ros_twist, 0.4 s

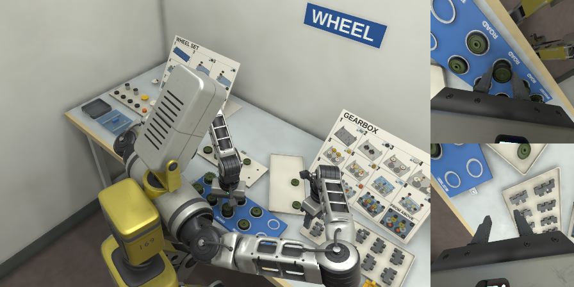R 416 -265 121, 0 0 -100, 100 5 0, 48. L 261 -25 55, 0 0 -100, -72 70 0, 39. Base. Camera -215 -588 1045, 44 59 -68, 80 -60 0

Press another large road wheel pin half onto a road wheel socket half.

right_twist: {linear: {x: 0.000, y: 0.000, z: 0.000}, angular: {x: 0.00, y: 0.00, z: 0.00}}
right_gripper: {position: 0.048}
left_twist: {linear: {x: 0.000, y: 0.000, z: -0.037}, angular: {x: 0.00, y: 0.00, z: 0.00}}
left_gripper: {position: 0.029}
cmd_vel: {linear: {x: 0.000, y: 0.000}, angular: {z: 0.000}}
